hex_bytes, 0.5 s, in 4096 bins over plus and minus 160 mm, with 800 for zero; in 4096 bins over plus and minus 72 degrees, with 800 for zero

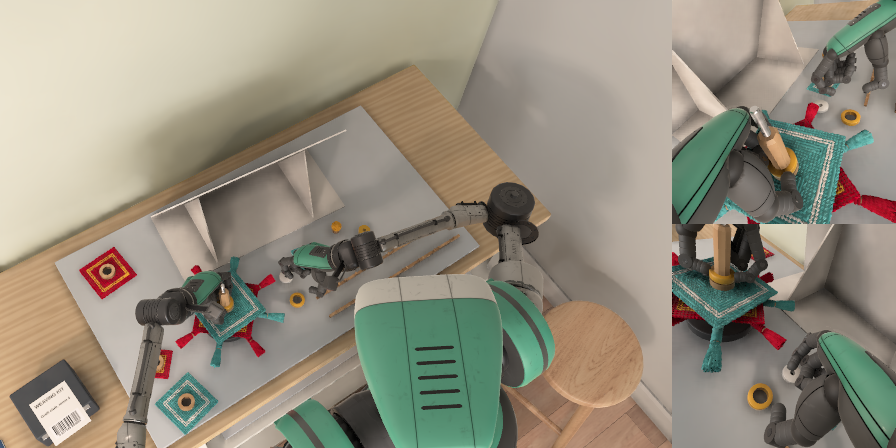R 34 1405 602, -16 96 -25, -84 0 55, 27, tips 16 18 107, 16 75 108, 6 44 74, -10 40 66, -21 39 60. L -120 1376 541, 39 92 -7, -18 0 -98, 16, tips 18 -25 106, 18 -67 107, 6 -46 62, -10 -43 55, -22 -41 51. Base. Camera 2261, 7 88 47, 100 -8 0

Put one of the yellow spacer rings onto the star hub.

800800800800800800B77800800800800800800800800800800800800800800800809802793800800800C8C8038808187ED779820800800800800800800800800800800800800
